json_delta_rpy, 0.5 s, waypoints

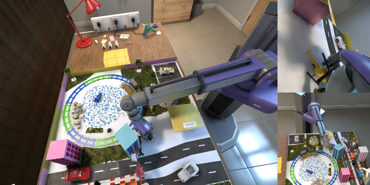R 647 -335 30, 28 4 -96, -14 99 0, 75, tips 15 2 122, 24 93 122, 6 93 123, -8 32 78, -18 32 71. Camera 838 -166 804, -43 -39 -82, -60 80 -6

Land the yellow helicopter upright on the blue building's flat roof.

{"arm": {"position": {"x": -3.4, "y": 13.7, "z": -0.4}, "rotation": {"roll": 0.0, "pitch": -0.1, "yaw": 0.0}, "grip": 0.80, "thumb": {"thumb_x": 0.0, "thumb_y": 1.4, "thumb_z": 0.0}, "index": {"index_x": -0.1, "index_y": -0.7, "index_z": -0.1}, "middle": {"middle_x": 0.0, "middle_y": -1.9, "middle_z": 0.0}, "ring": {"ring_x": -0.4, "ring_y": 0.0, "ring_z": -0.7}, "little": {"little_x": 0.6, "little_y": -0.1, "little_z": 0.2}}}
